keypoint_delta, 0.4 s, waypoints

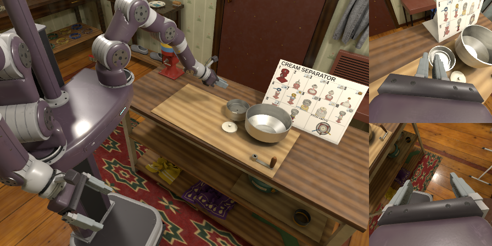R -211 624 350, 68 73 -1, -1 0 -100, 94. L 216 761 1128, 81 57 17, 20 0 -98, 15. Base. Camera 933, 1 68 74, 100 -1 0

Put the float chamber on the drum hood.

R501500500 L570566415496498451514497453 B500500500
